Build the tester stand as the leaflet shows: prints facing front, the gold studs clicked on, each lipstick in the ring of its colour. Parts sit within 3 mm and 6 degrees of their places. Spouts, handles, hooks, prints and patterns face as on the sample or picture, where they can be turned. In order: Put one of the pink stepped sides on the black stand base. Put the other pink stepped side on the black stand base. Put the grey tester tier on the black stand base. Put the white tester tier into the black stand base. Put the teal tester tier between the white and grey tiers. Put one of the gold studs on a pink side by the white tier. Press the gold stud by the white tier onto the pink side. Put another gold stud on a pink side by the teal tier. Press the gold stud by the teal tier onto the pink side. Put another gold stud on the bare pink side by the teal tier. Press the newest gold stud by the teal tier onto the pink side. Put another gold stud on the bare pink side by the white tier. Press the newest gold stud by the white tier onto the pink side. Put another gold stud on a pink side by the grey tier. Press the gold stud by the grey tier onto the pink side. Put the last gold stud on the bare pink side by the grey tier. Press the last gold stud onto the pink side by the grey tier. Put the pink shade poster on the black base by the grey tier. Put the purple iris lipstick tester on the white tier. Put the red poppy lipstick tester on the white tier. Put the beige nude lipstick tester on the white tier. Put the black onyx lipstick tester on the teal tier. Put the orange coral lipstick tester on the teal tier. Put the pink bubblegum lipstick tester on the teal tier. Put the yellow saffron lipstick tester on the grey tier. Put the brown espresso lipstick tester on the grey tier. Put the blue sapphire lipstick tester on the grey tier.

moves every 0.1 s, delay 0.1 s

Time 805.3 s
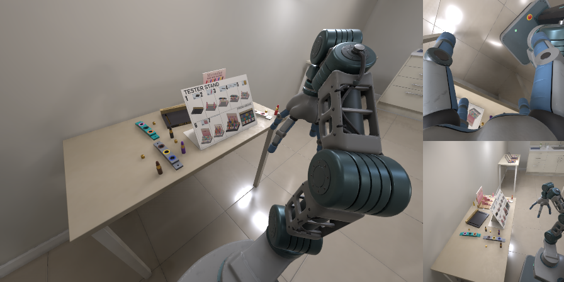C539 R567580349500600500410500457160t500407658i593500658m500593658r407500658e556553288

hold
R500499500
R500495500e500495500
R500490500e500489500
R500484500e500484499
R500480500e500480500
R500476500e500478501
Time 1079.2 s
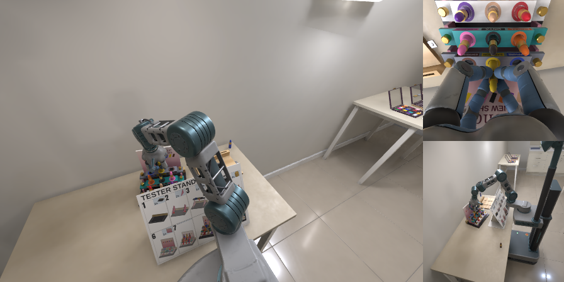C539 R431652386494597524417482553012t500484656i515500656m500515657r484500657e487560330

R500505500m498493497
R500505500m498493497
R500505500m498493497
R500505500i495500497m498493496
R500505500m498493496
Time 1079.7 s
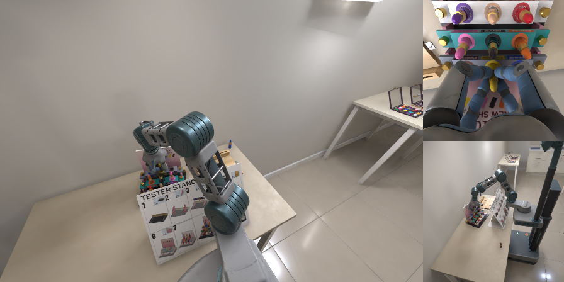C539 R431655386494597524417482552012t500484656i516500657m500516657r485500657e486561330

R500504500m498493497
R500500500t500504498i494500497m498492496r510500495
Rm498491496
R500500500i493500497m498491495
Rm498491496
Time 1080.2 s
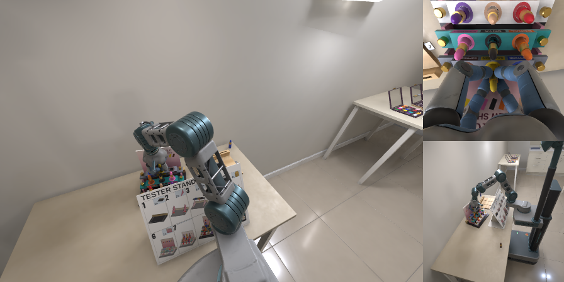C539 R431655386494597524417482552012t500484656i515500656m500515657r485500657e486561331

Rm498491496
Rm498491496
Rt500503499i495500498m499493497r508500496
Rt500501500i498500499m499497499r503500499
R500499500t500499500i501500500m500501500r499500500
Rt500498500i502500500m500502500r498500500
R500497500
R500487500
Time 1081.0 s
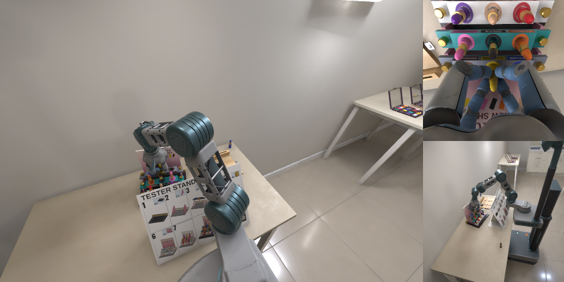C539 R431655386494597524417482552016t500482656i517500657m500517657r483500657e486560330

R500475499
R495470491t500499500i502500500m500502500r498500500
R488474480
R479487466501500499500t500498501i502500501r498500501
R474501456502500499500i502500501m500502501r498500501
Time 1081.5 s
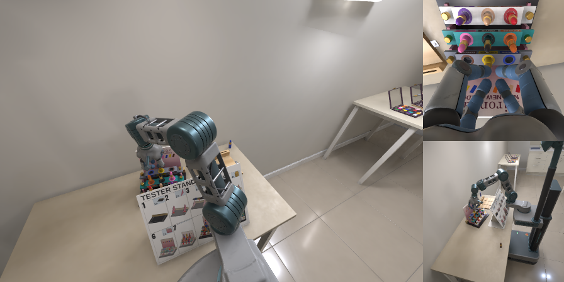C539 R428643381494597525417482552018t500481656i519500657m500519657r481500657e488558326

R471508452502500500500
R470509451502500500500
R470508450t500499500
R470508450502500500500
R471508450
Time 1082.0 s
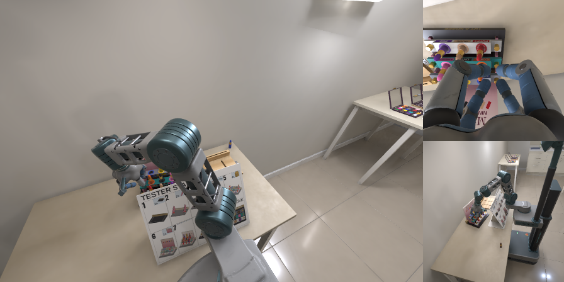C539 R411647353494596528417480552022t500480657i520500658m500520658r480500658e477558314

R472509450502500500500
R475509449
R479508447502500501500
R484508445
R489508444502500501500
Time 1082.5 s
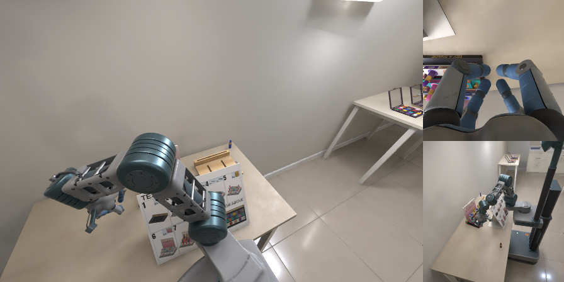C539 R399652326494595531417477551022t500479657i520500658m500520658r480500658e467559301

R494509443502500500500
R498508443502500500500
R500508442
R500508442501500500500
R500508442502500500500
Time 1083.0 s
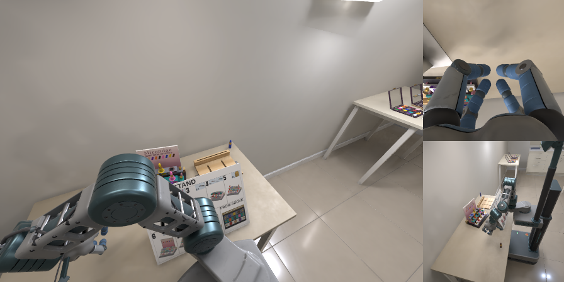C539 R398656296493594535417475551022t500479657i520500658m500520658r480500658e461560286

R500508442
R500508443502500500500
R500509446
R500512458501500501500
R500515474
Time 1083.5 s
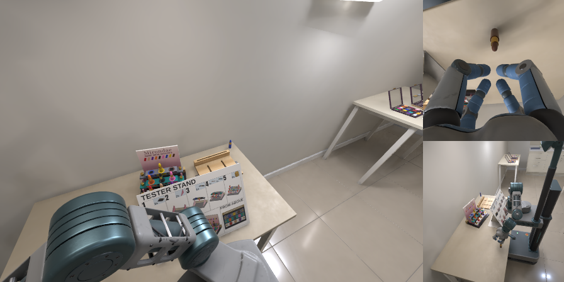C539 R398661268493592538417473550022t500479657i520500658m500520658r480500658e456564269

R500514489
R500511496
R500506500e499505503
hold
hold
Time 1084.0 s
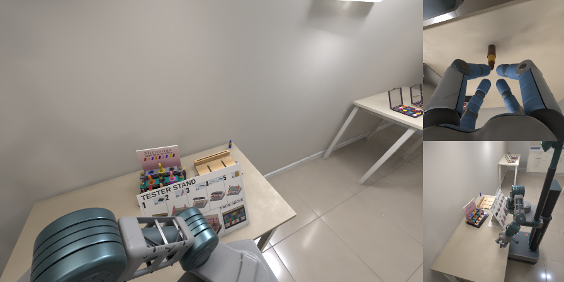C539 R398666265493592538418473550022t500479657i520500658m500520658r480500658e454567267

hold
R503509500
R504518500501500500500
R503523500
R501523499
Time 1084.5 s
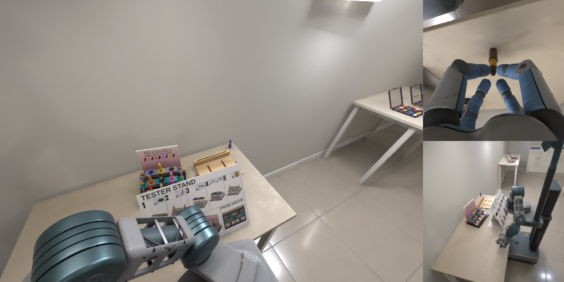C539 R399672265492592539418473549022t500479657i520500658m500520658r480500658e453569265

R501518501
R500512501
R500506500
hold
hold
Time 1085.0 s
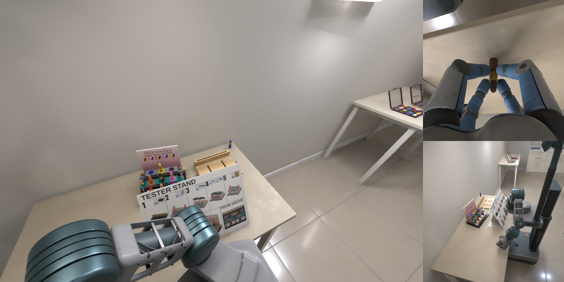C539 R399678265492592538418473550022t500479657i520500658m500520658r480500658e451571264

hold
Rt500505500i495500500m500494500r505500500
hold
Ri495500500r506500500
Rt500501500i498500499m500498499r502500499
Rt500503498i493500496m500493496r507500496
Rt500506497i489500494m500488494r511500494
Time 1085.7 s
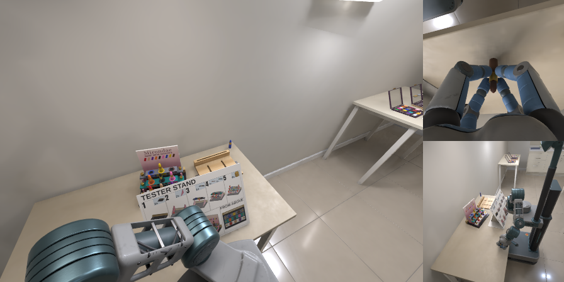C539 R399678265492592538418473550015t500483658i518500658m500517659r483500659e451571264

Rt500508496i488500494m500487493r513500493
Rt500504498i493500497m500491496r508500496
hold
Rr508500496
hold
Rm500491495
Rt500504498r509500496
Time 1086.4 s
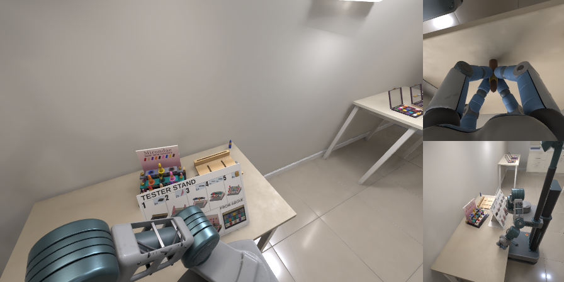C539 R399678265492592538418473550012t500484657i515500657m500516657r484500657e451571264

R501498501i492500496m500490495
R501489503r509500495
R502479508t500505498r510500495
R504476524499500500500
R507479541i491500496m500489495
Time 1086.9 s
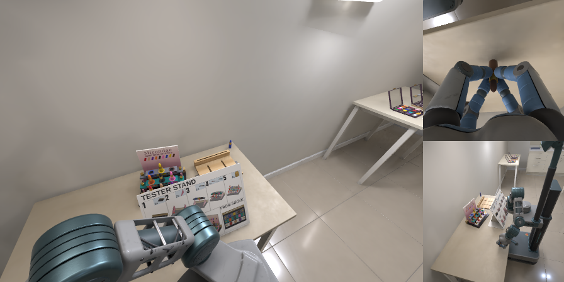C539 R399672268492592538417473549012t500484657i515500657m500515657r484500657e454567269

R509482551498500499500t500505497
R510482552i490500495m500489494r511500495
R510482551499500500500t500506497m500488494
R510482551499500500500
R510483552499500499500
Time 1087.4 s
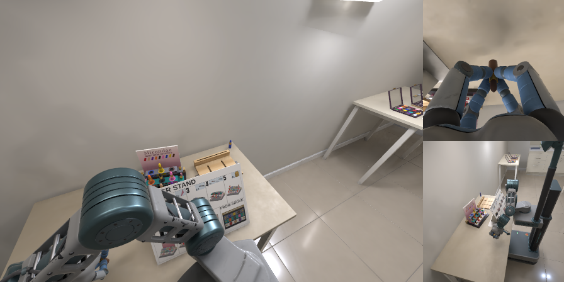C539 R404662293492593535417474550012t500484656i515500657m500515657r484500657e465560288

R510483552499500499500
R509482552499500500500
R509482552499500500500
R510482552499500499500
R510482551499500499500
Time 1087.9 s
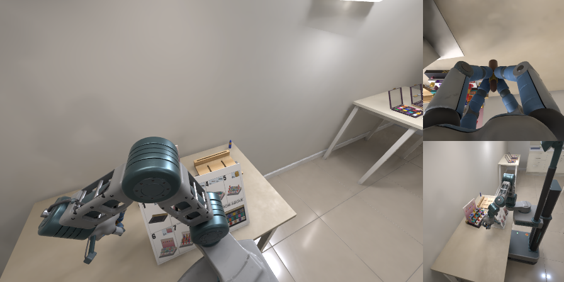C539 R409653320493594533417476550012t500485656i515500657m500515657r484500657e475557302

R509482551499500500500
R509483551499500500500
R510483552499500500500
R511483552499500500500
R515485551499500500500
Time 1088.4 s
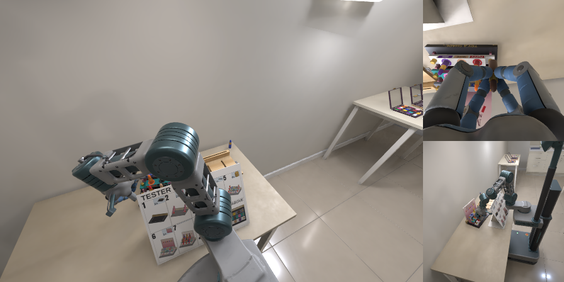C539 R414644347494595530417478551012t500485656i515500657m500515657r484500657e482556312

R519489549499500499500
R526494547499500499500
R531498545499500500500
R536502542
R539505539499500500500
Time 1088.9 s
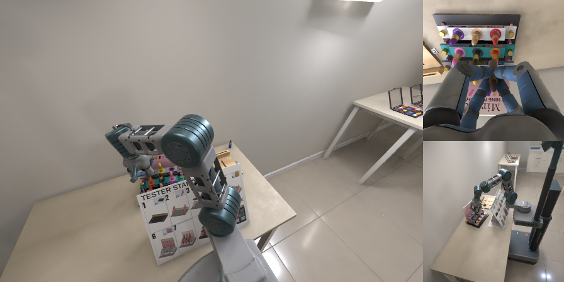C539 R425640370495596528416480551012t500485656i515500657m500515657r484500657e488556319

R539507536498500500500
R537508533
R527511524
R516514513
R506514505
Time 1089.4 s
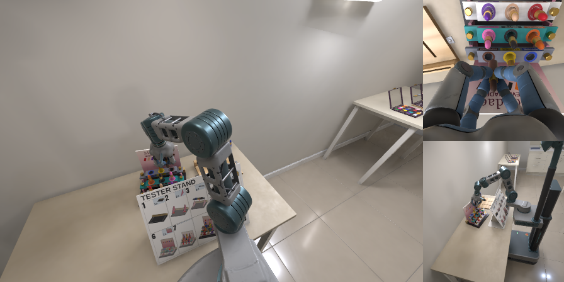C539 R443645388494596526416481551012t500485656i515500657m500515657r484500657e497556327

R502510502
R500505500
R500502500
hold
hold
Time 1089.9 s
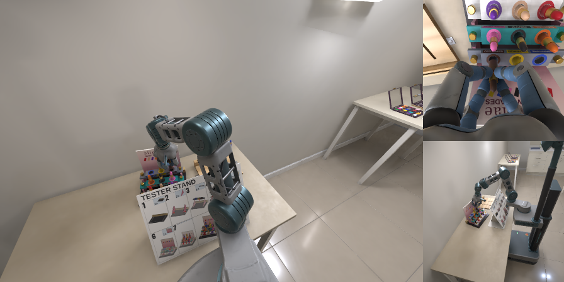C539 R445649389494596526416481551012t500485656i515500657m500515657r484500657e497557328

hold
R500501500499500500500
R500503500499500501500
R501505500
R501506500500500501500
R500506500
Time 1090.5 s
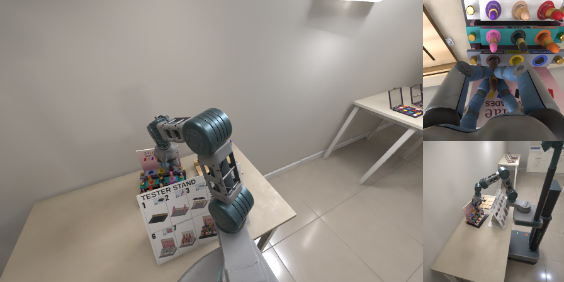C539 R445650389493596526417481552012t500485656i515500657m500515657r484500657e497557328

R499506500
R500506500
R500505500
R500505500
R500506500
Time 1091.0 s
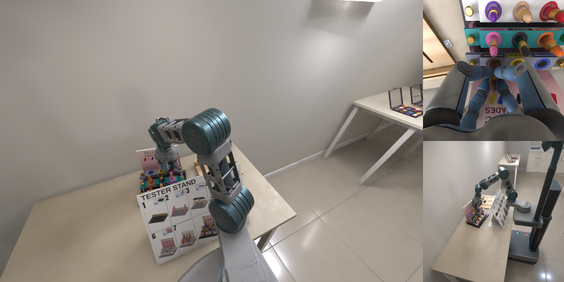C539 R445653389493596526417480552012t500485656i515500657m500515657r484500657e496557329

R500506500
R500506500t500505498m499488494r511500494
R500504500
R500500500m499488493
R500500500m499488493
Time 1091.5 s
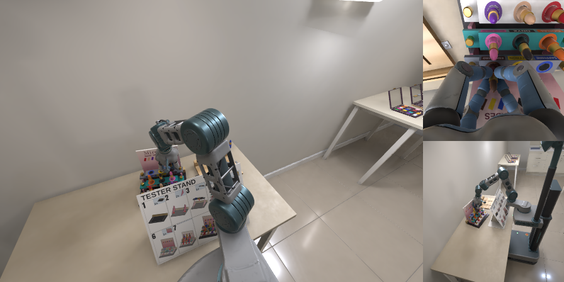C539 R444655389493596526417480552012t500485656i515500657m500515657r484500657e495558330

Rm499488493
Rm499488494
Rm499488494
Rm499488494
Ri491500496m499489495
Rt500502499i496500498m499495498r505500498
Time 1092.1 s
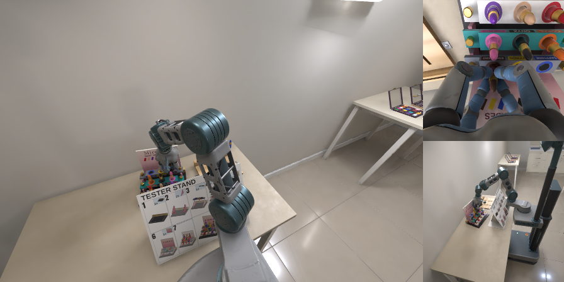C539 R445655389493596526417480552012t500484656i515500657m500515657r484500657e495558330

R500499500t500499500i501500500m500501500r499500500
Rt500497500i502500500m500502500r498500500
R500499500i502500500m500502500r498500500
R500491500
R500480500i501500500r499500500
R508474501t500499500i502500500m500502500r499500500
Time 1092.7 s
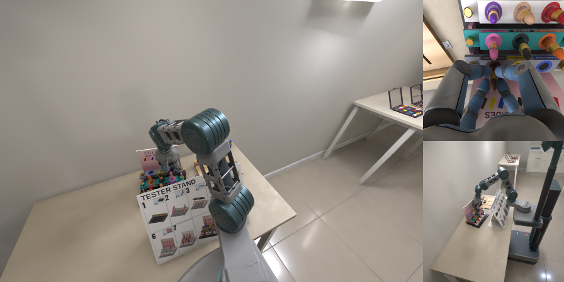C539 R445653389493596526417480552017t500482657i518500657m500518657r482500657e497557329

R520476503t500499501i502500500m500502500r498500500
R534485505501500500500t500498501m500502500
R546497507
R551505509502500500500i501500500m500501500
R552507513
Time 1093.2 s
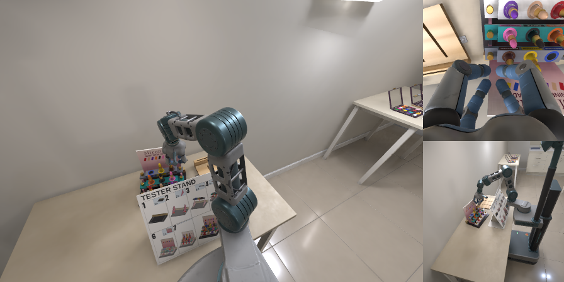C539 R460645392493596527417479551021t500480657i520500657m500520657r480500657e510554325

R550508518502501500500
R548508524
R545508530501501500500
R540507535502500501500
R537508539
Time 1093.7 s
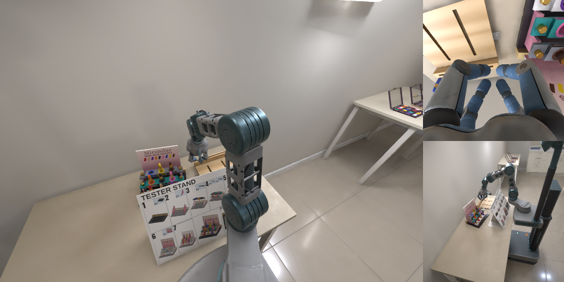C539 R485649404493595530417478551022t500480657i520500657m500520657r480500657e520555329

R535508541502500500500
R534508542
R533507542502500500500
R534507542503501500500
R534507541
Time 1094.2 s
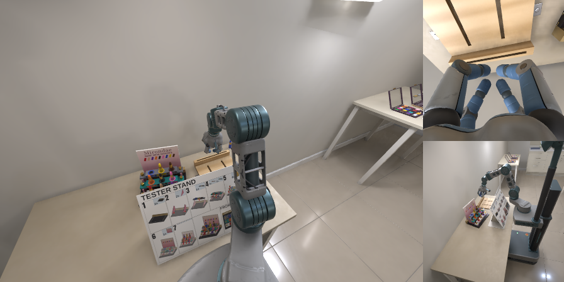C539 R503654425492594532417476550022t500480657i520500657m500520657r480500657e525560343

R534508541503500500500
R533508542
R534508542502500501500
R534507542502501501500
R533507541503501500500
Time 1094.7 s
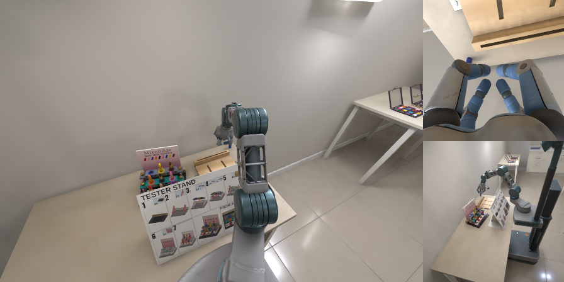C539 R521658447492593535417474550022t500480657i520500657m500520657r480500657e532571359

R531507540503500500500
R525510532
R516514520
R506514509502500500500
R501511503
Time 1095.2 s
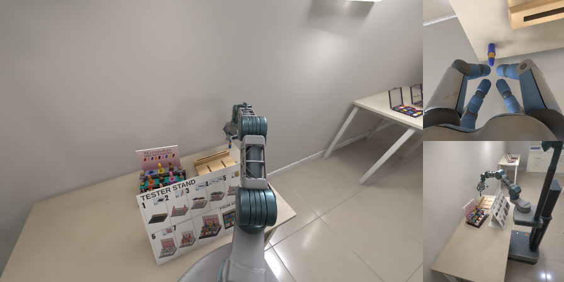C539 R533663463492593537418473550022t500480657i520500657m500520657r480500657e537584369

R500507501
hold
hold
hold
hold
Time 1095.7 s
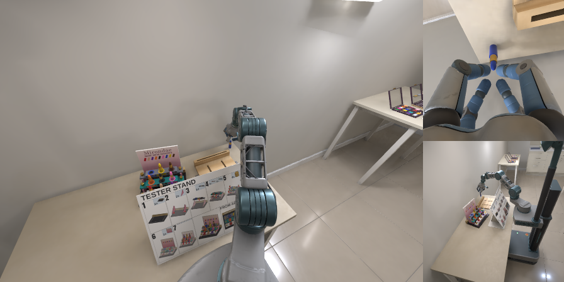C539 R533666463492592538418472549022t500480657i520500657m500520657r480500657e537584370

R500509500
R500519500
R500524500
R500522500
R500517499
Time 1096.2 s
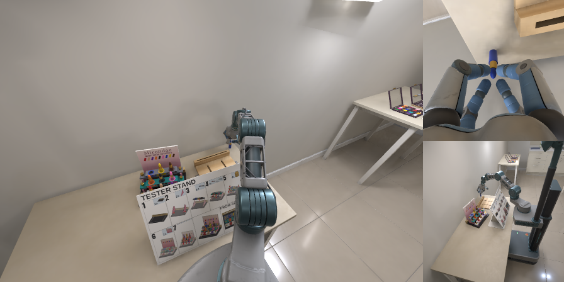C539 R533673463492592538418472549022t500480657i520500657m500520657r480500657e537588371

R500512499
R500506500
hold
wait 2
Rt500505500i496500500m500495500r504500500
hold
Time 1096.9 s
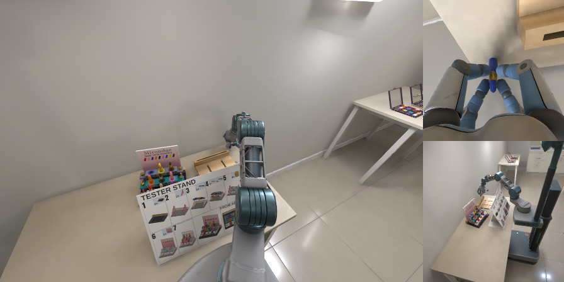C539 R533678463492592538418472549022t500480657i520500657m500520657r480500657e537589372

Rt500505500
Rt500500499i496500500m500501500
Rt500502499i498500499m500496498r503500499
Rt500505498i494500497m500491496r507500497
Rt500508496i490500494m500487493r512500494
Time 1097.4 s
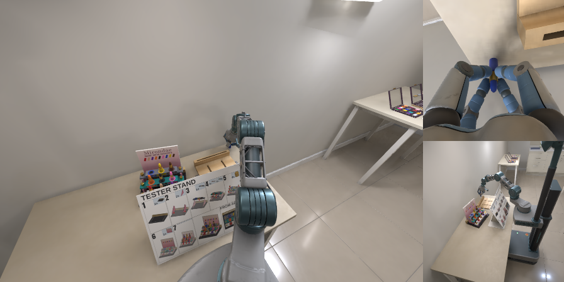C539 R533677463492592538418472549015t500483657i517500657m500518658r483500658e537589372

Rt500508496i489500494m500487494r512500494
hold
hold
R500487500
R499473499
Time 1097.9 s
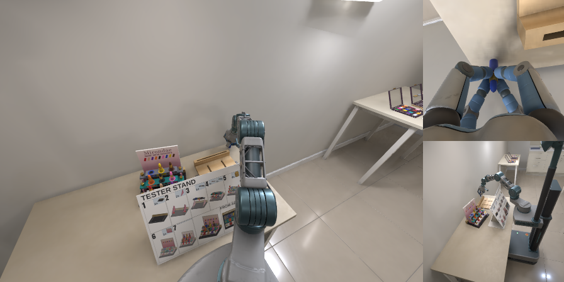C539 R533677463492592538418472549012t500485657i515500656m500516657r484500657e537588372

R493462493499500500500
R485460486
R473466476498500500500
R466476467e486468473
R462482463498500499500e485471471
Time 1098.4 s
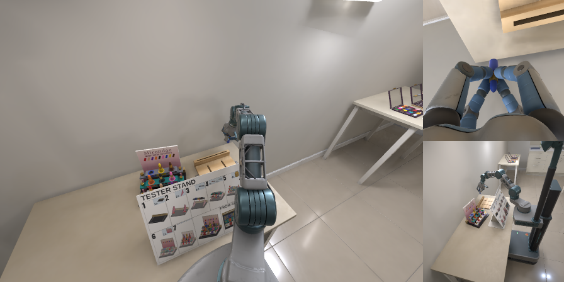C539 R527661458492592537418473550012t500485657i515500656m500516657r484500657e534578365

R463483462
R461483462498500500500
R461483463498500500500
R461483463
R461483463498500499500
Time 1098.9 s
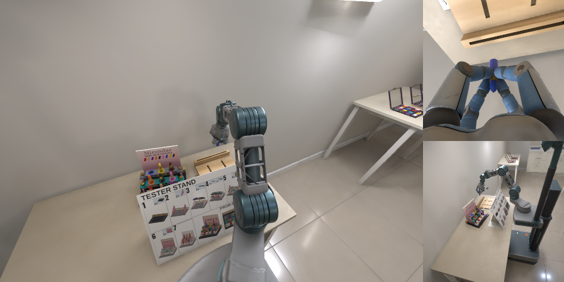C539 R506651436493593535418474551012t500485657i515500656m500516657r484500657e524562346

R461483462
R461483463498500500500
R462483463498500500500
R461483463498499500500
R461483463498499499500
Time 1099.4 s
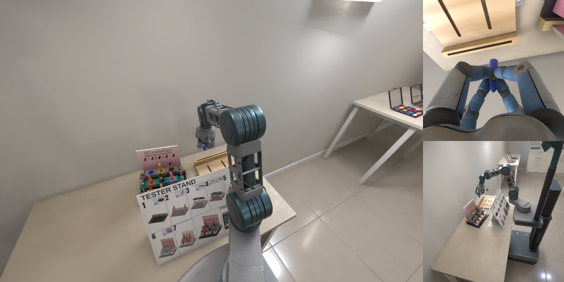C539 R486642417493594533417476551012t500485657i515500656m500516657r484500657e518556332

R461483463498500499500
R461484464498500500500
R461484464498500500500
R458486466
R454489470498500499500
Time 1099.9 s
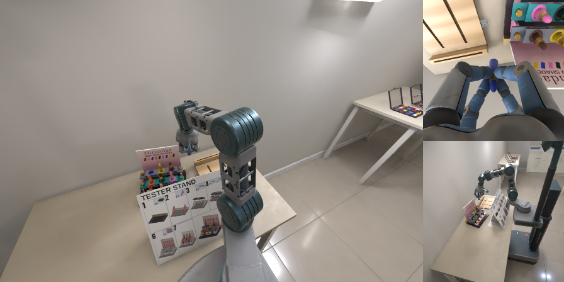C539 R465633398493595531417477551012t500485657i515500656m500516657r484500657e512553322

R451494475
R449498480498500500500
R447502485t500506498m499488494r512501494
R445505490499499500500
R445508492499499499500
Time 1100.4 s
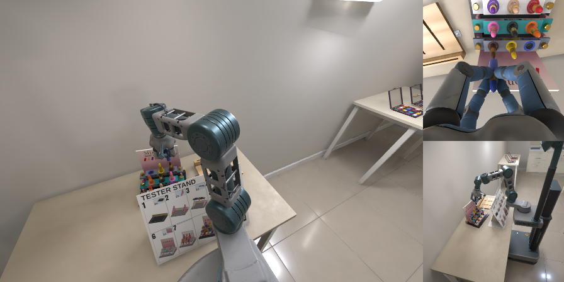C539 R439631386494596528417479552012t500485657i515500656m500516657r484500657e494555323

R448510493499500500500
R460518494499500500500
R475527496
R489530499t500506497i491501496m499488494r512501494
R496527500
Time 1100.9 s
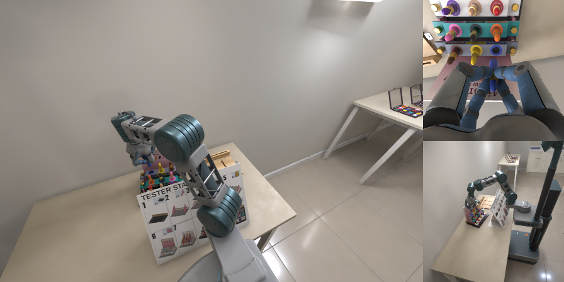C539 R419641383495596526417482552012t500485657i515500656m500516657r484500657e478561326

R500520500499500501500
R501513500
hold
hold
hold
